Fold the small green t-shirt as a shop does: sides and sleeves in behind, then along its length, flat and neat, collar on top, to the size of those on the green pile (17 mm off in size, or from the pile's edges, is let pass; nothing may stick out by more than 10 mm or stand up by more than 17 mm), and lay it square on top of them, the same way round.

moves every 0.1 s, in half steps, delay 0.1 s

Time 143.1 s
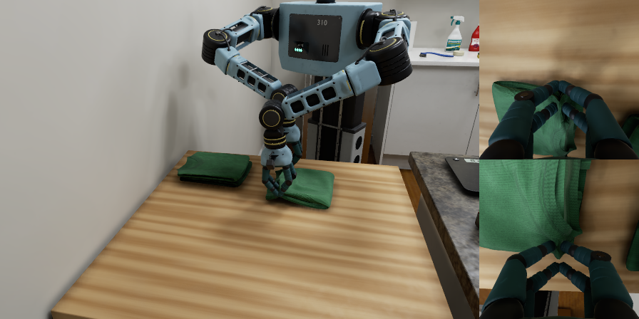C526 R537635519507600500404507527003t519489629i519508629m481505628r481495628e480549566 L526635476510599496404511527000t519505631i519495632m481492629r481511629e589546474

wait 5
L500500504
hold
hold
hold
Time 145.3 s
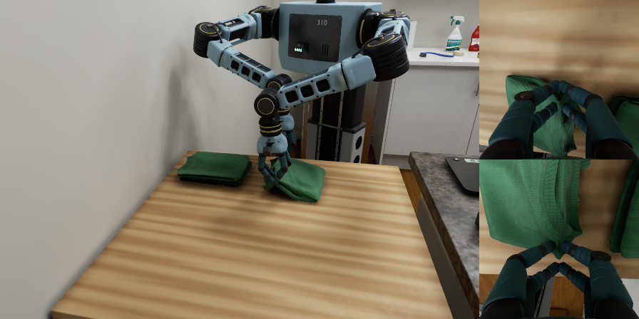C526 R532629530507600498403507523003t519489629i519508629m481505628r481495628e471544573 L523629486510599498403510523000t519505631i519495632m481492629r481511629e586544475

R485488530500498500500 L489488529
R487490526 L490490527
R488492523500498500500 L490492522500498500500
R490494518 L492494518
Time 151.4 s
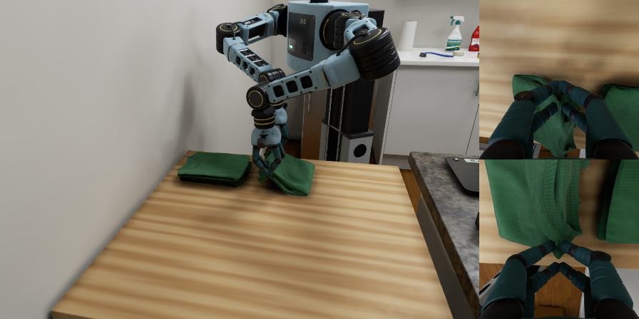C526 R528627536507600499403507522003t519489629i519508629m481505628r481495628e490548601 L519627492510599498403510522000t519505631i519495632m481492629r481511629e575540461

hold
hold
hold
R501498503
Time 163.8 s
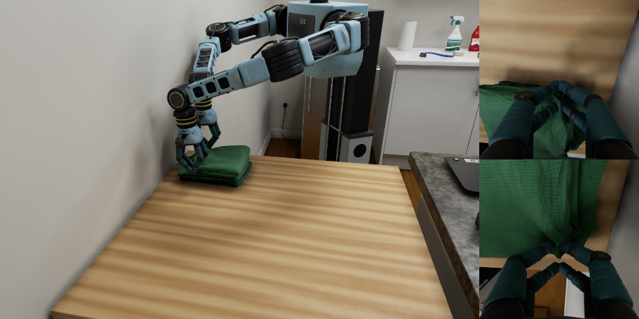C526 R469630549504600499402505519003t519489629i519508629m481505628r481495628e480549620 L462630505508600498402508519000t518505631i519495632m481492628r481511629e527548487

Rt500493502i500509502m500511503r500488503 Lt500512499i500489498m500491502r500506501
Rt500492502i500510502m500512503r500488503 Lt500512500i500487500m500489503r500507502
Rt500493502i500510502 Li500488501m500489503r500508502
Rt500495501 Lm500490503r500504501
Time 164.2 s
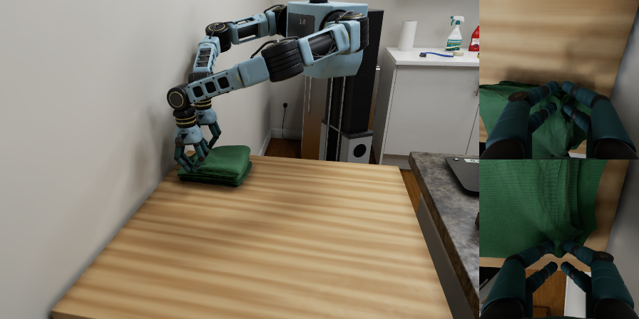C526 R469630549504600499402505519016t519483631i519515631m481514630r481486630e480549620 L462630505507600498402508519012t518515631i519487631m481486630r481516631e527547487

Ri500502500 Lm500492502r500501500
Lt500501500
Ri500499500 Lm500495501
hold
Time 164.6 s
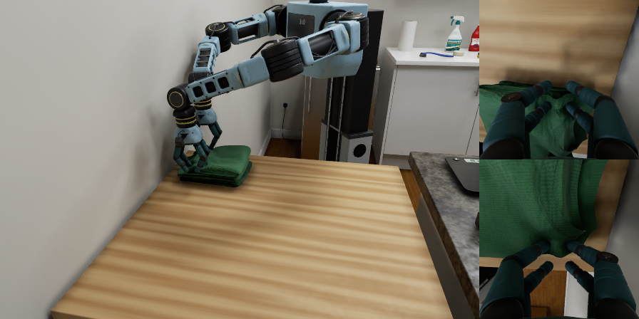C526 R469630549504600499402505519023t519480631i519519631m481517631r481483631e480549620 L462630505507600498402508519020t518518631i519482631m481479632r481518631e527547487

Lm500498500
Rt500500501 Lm500499500
Rt500501500 Lm500501500
hold
Lm500501500
Lm500501500
Lm500501500
Rt500501500 Lm500502500
hold
hold
Lm500502500
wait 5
Lm500502499
hold
hold
hold
hold
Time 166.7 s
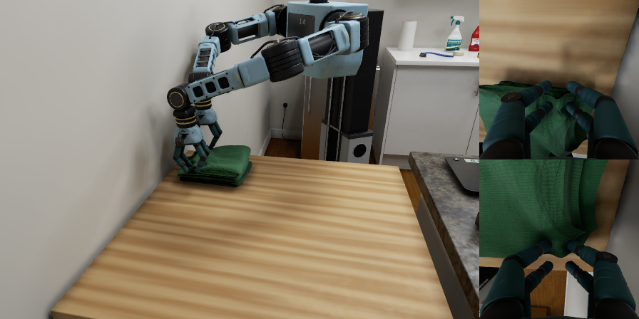C526 R469630549504600499402505519020t519482631i519518631m481517631r481483631e480549620 L462630505507600498402508519020t518518631i519482631m481483631r481518631e527547487

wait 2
L501500503m500501500
R502502501 L501502503m500500499
Lm500499500
R503504502t499500500 L502504501
hold
Lm500501500
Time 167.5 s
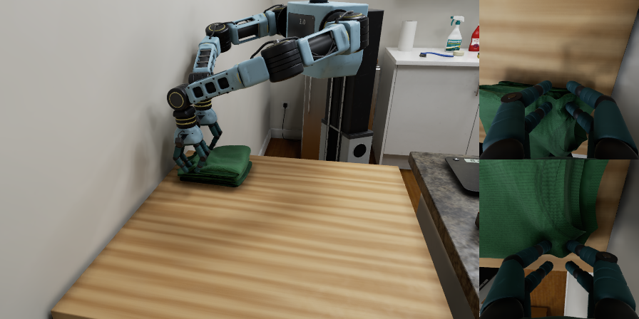C526 R469631549504600499402505519020t518482631i519518631m481517631r481483631e480549620 L462630505508600498402508519020t518518631i519482631m481482631r481518631e527548488

R501502503
Rt500499500 L503502502m500501501
hold
R501502503t501499500
L502504501
hold
R502502501
hold
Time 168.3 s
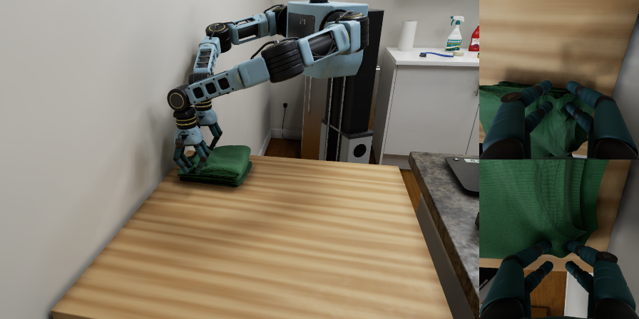C526 R469631549505600499402505519021t519482631i519518631m481517631r481483631e480549620 L462631505508600498402508519020t518518631i519482631m481483631r481518631e527548488

L502502501
R502502501
Lm500499500
Rt500499501
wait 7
Rt499499501
hold
Lm500499501
hold
hold
hold
Rt500498500
hold
hold
Rt501499500
hold
hold
hold
hold
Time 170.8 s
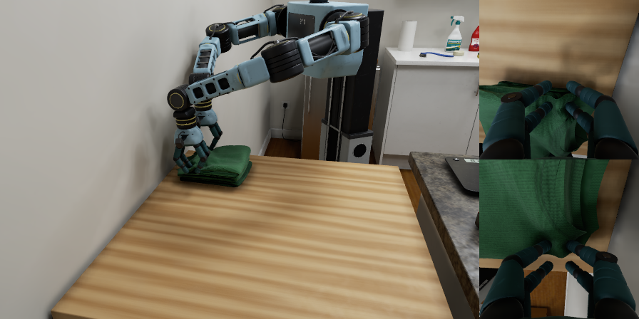C526 R469631549505600499402505519020t518482631i519518631m481517631r481483631e480550620 L462631505508600498402508519020t518518631i519482631m481482631r481518631e527548488

hold
hold
hold
Rt499499501
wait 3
Rt500498501
hold
R501502503499500497500 L502502501499500502500
R501502503498500495500
R501502503499500493500
R499502502t500496500i500502500m500503500r500497500 Lt500502500i500498500m500497501r500502500
R496502502 L499502502
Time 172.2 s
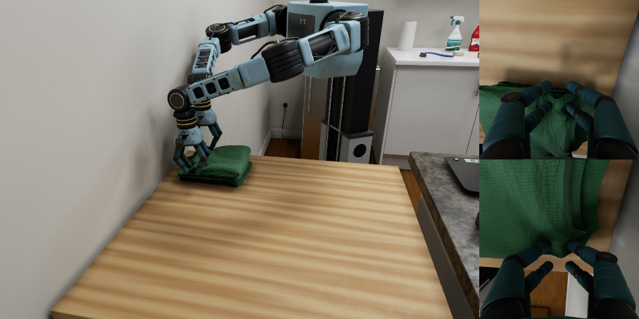C526 R469631549507600498402508519021t518482632i519518631m481518631r481483631e480550620 L462631505507600498402507519020t518518631i519482631m481482631r481518631e527548487

R496502502t500494500i500504500m500504500r500496500 L496502502499500502500t500504500i500496500m500494501r500504500
R494502503 L494504503501500503500m500494501
R494502503t500493500i500504500m500504500r500496500 L492504502t500504500i500496500m500492500r500504500
R494502503 L492502502m500493500
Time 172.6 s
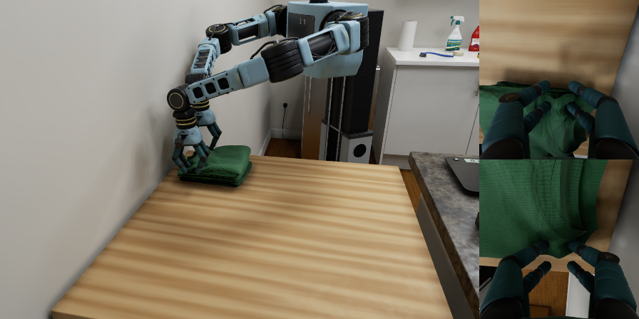C526 R468631549508600498402508519029t518477631i519522631m481521631r481479631e480550620 L461631505507600498402507519027t518522631i519478631m481478631r481522631e527548488

R494502503501500503500t501493500i500504500m500504500r500496500 L494502503498500503500t500504500i500496500m500492500r500504500
R494502503 L494502503m500493500
R494502503 L494504503
L496502502501500503500
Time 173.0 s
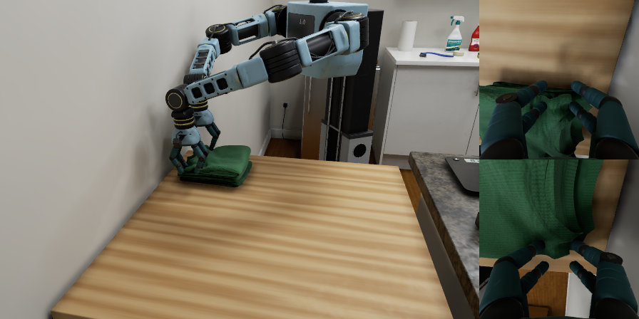C526 R466632549507600498402508519038t519471631i519525631m481525631r481475631e480550620 L459631505505600498402506519035t518526631i519475631m481472631r481525631e526548489

Rt499500500i500496499m500497500r500503500 Lm500498501
Rt499506499i500490497m500491498r500509498 L502502501m500500501
Rt499500500i500498499m500499500r500501500 Lm500501501
R502502501t500505499i500493498m500493498r500507498 Lm500502501
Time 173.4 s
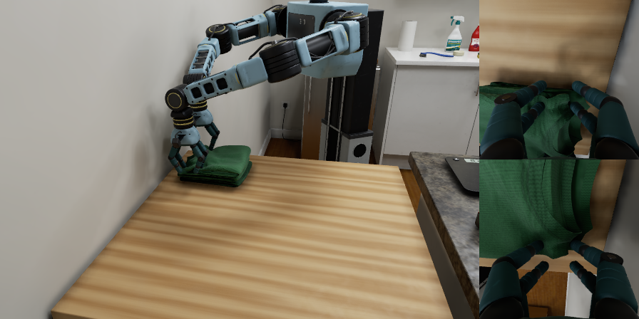C526 R466632549507600498402508519033t518472630i519521630m481521630r481479630e480551620 L459631505505600499402505519036t518526631i519474631m481470631r481526631e526549489

Rt500509498i500490497m500490497r500510497
Rt500507499i500492498m500492498r500508498 Lm500502500
Rt500504500i500497500m500497500r500503500 Lm500503500
Rt500502501
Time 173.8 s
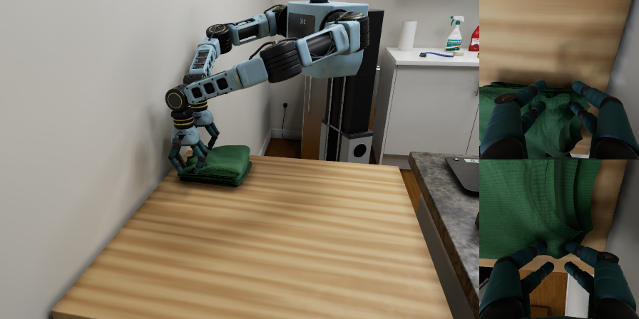C526 R466632549507600498402507519021t518477629i519514628m481514628r481486628e480551620 L459631505505600499402505519036t518526631i519474631m481471631r481526631e526549489

Rt500501501i500502502m500503502r500497502 Lm500503500
Ri500502501 Lm500504500
Ri500502501m500502501r500498501
Lm500504500
Ri500501501 Lm500504500
Ri500501501m500501501r500499501 Lm500505500
R499496502501500503500 L502498501
R501490503m500501500r500499500 L502492501499500502500
R501482503502500505500 L502484501m500505500
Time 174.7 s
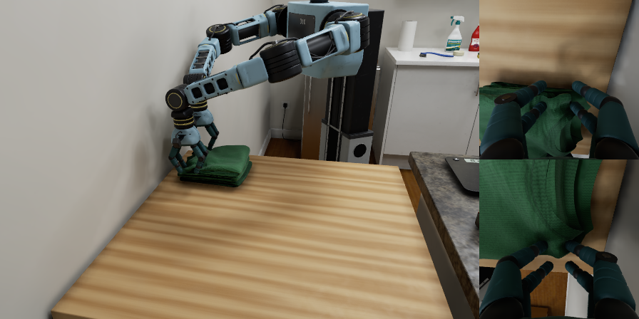C526 R466631549507600498402507519024t518477631i519517631m481517631r481483631e480551620 L459631505505600499402505519036t518526631i519474631m481473631r481526631e526549489

R501474503502502505500 L501476503500500504500
R502468501502502505500 L502472501500502504500
R503466502502502505500t500498501i500508501m500507501r500493501 L503468502
R507464499502502505500t500497501i500509501m500508501r500492501 L506466501501502503500m500500499
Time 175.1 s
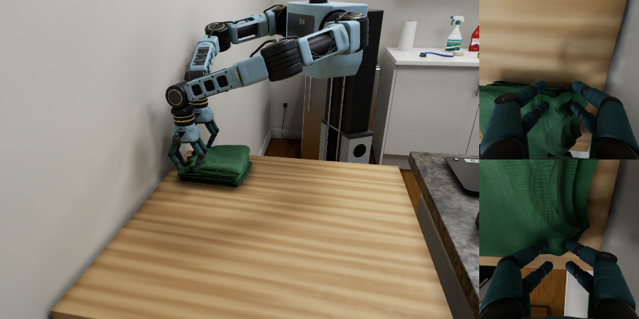C526 R466628549504600499402504520024t518477631i519517631m481518630r481482630e479547621 L459627505503600499402503520036t518526631i519474631m481477631r481526631e527546487

R509466500502502505500t500497500i500508500 L506466501501502503500m500498500
R512468500502502505500 L507468499502502504500m500497500
R512468500m500502500r500498500 L509470500
R513472501501502503500 L510474499501502503500m500498500
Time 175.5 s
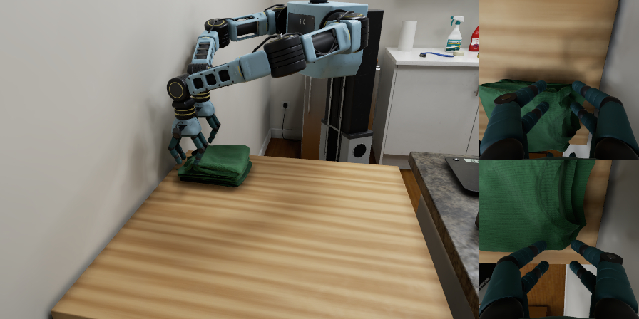C526 R467622549501600500402501521035t518474631i519525631m481525631r481475631e478544621 L459622505501600499402501521036t518526631i519474631m481476631r481526631e529543484

R512476500501502503500 L510478499501502503500
R509484500 L507484499
hold
hold
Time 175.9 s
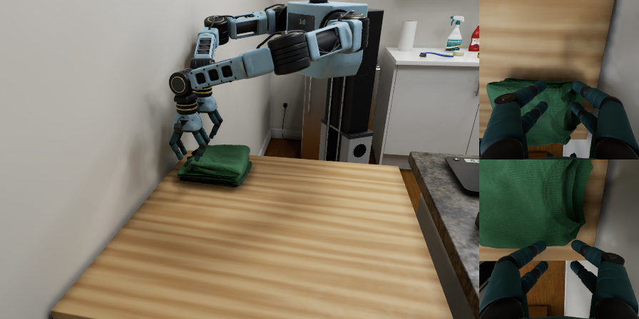C526 R468619549500600500402499522036t518474631i519526631m481526631r481474631e478542622 L461619505500600500402500522036t518526631i519474631m481474631r481526631e531542482

hold
L501500503505500498500
L501500503513500498500
L500502500521500496500
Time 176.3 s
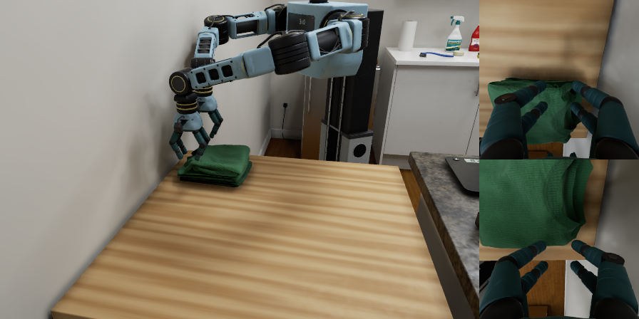C526 R468619549500600500402500522036t518474631i519526631m481526631r481474631e478542622 L460619505501600502402500522036t518526631i519474631m481474631r481526631e531542482

L500502500526500494500
L499504497529500493500
L500506500532500493500
L498504499533500494500
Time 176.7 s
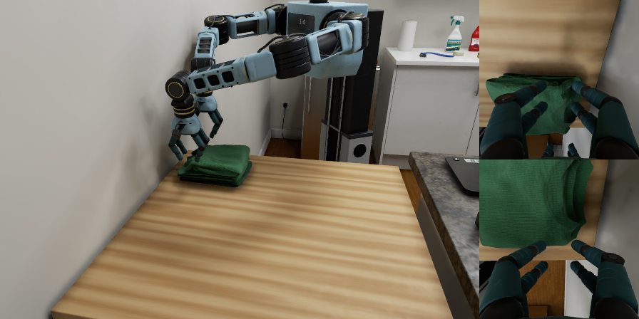C526 R468619548500600500402500522036t518474631i519526631m481526631r481474631e478542622 L460620505504598517402500522036t518526631i519474631m481474631r481526631e531545482

L499506502536500493500
L500506500537500491500
L500506500539500492500
L500506500537500491500
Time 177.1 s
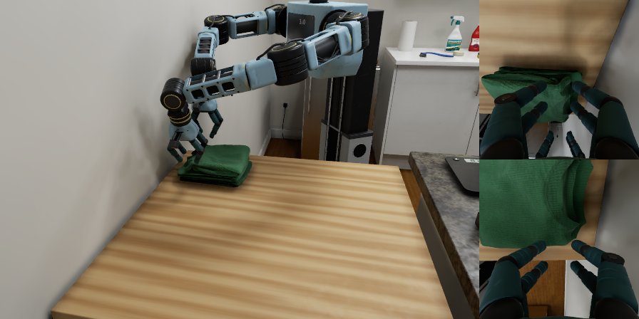C526 R469619548500600500402500522036t518474631i519526631m481526631r481474631e478542622 L460621505509592537402500522036t518526631i519474631m481474631r481526631e530550485

L498506499536500493500
L500506500532500493500
L502504504526500494500e443524608
L506500506518500496500e454514593
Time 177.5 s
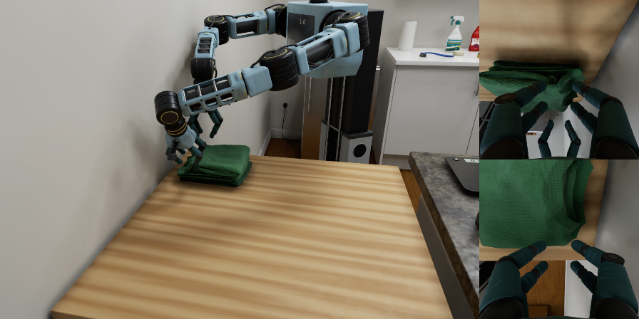C526 R468619548500600500402499522036t518474631i519526631m481526631r481474631e478542622 L459622504512583554403500522036t518526631i519474631m481474631r481526631e523555496

hold
L512498507
hold
hold
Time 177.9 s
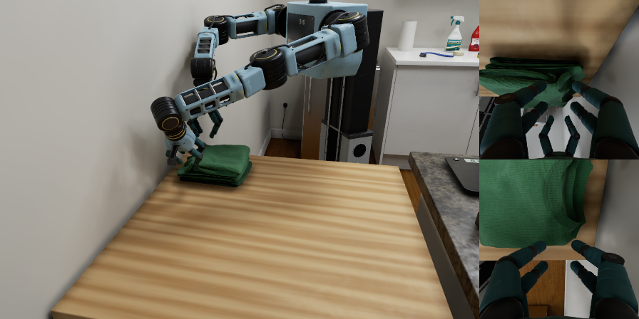C526 R468619549500600500402500522036t518474631i519526631m481526631r481474631e478542622 L459622505513581558403500522036t518526631i519474631m481474631r481526631e520556504

hold
hold
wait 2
B499500501
B496499511
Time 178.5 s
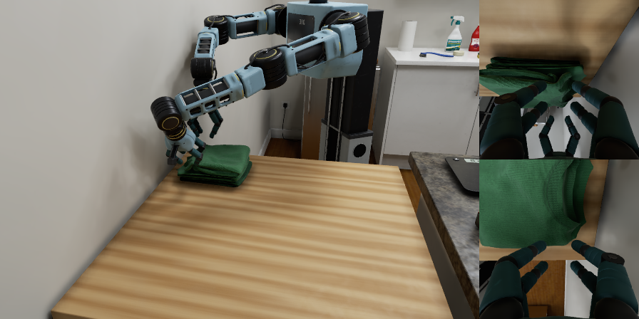C526 R468619549500600500402500522036t518474631i519526631m481526631r481474631e478542622 L459622505513581557403500522036t518526631i519474631m481474631r481526631e520556504

B489497528
L510496503 B481495547
B476493558
B476493559
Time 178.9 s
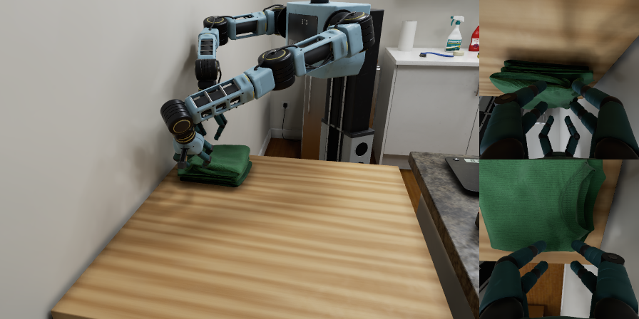C526 R477619541500600500401500513036t518474631i519526631m481526631r481474631e481542614 L471622497508581558401501513036t518526631i519474631m481474631r481526631e536555501

B479494551
B486496535
hold
hold
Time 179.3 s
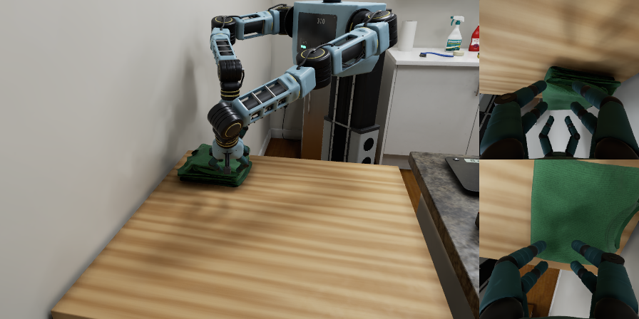C526 R492618534499600500400499500036t518474631i519526631m481526631r481474631e484542607 L493621489500581559400500500036t518526631i519474631m481474631r481526631e551556501

hold
hold
hold
hold
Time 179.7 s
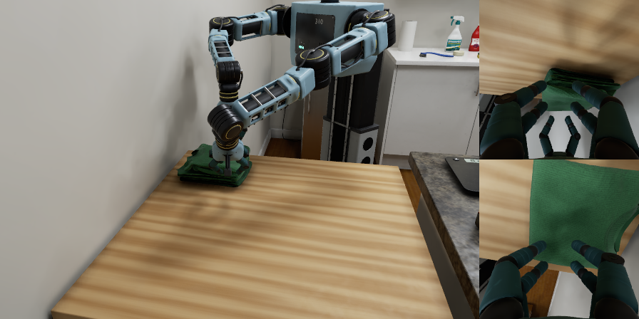C526 R490619533500600500400500500036t518474631i519526631m481526631r481474631e484542607 L490622489501581559400500500036t518526631i519474631m481474631r481526631e550556501

hold
hold
hold
hold
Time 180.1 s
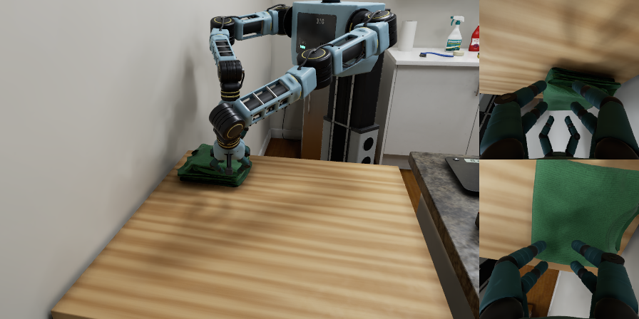C526 R491619534500600500400500500036t518474631i519526631m481526631r481474631e484542607 L491622489500581559400500500036t518526631i519474631m481474631r481526631e550556501

R503498503
hold
hold
hold
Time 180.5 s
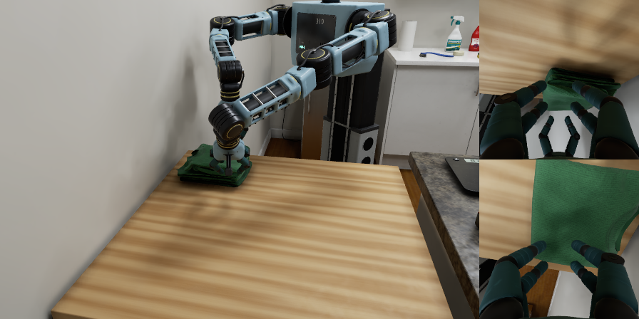C526 R491619534500600500400500500036t518474631i519526631m481526631r481474631e484542607 L491622489500581559400500500036t518526631i519474631m481474631r481526631e550556501

Re501514501
Re500534506
Re502552510 Le500500500
R503500503m500499500r500501500e505560510 L504498504t500499500i500501500m500501500r500499500e509500490
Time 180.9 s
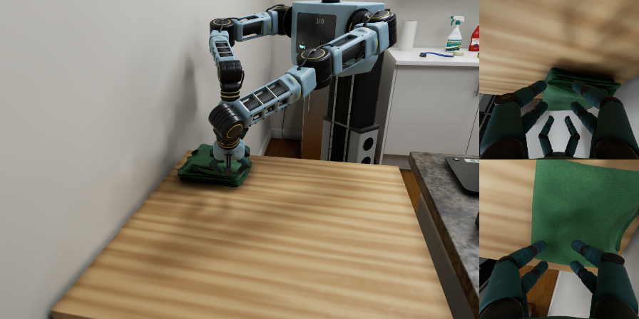C526 R491619533500600500400500500036t518474631i519526631m481526631r481474631e484546608 L491622489500581559400500500036t518526631i519474631m481474631r481526631e550555502

R509500505500502506500t500505499i500492498m500491498r500509498e503544506 L507500501495500506500t500495499i500509498m500508498r500492498e552508436
R519500503501504511500t500503500i500497500m500497500r500503500e507524498 L517500505492500512500t500497500i500503500m500503500r500497500e600510396
R530498503502504518500t500507499i500489498m500489497r500511497 L527496509488500519500t500493498i500511497m500511497r500489497e626512387
R537498501503506524500t500499501i500501501m500501501r500499501 L536492511487498523500t500500501i500498501m500499501r500501501
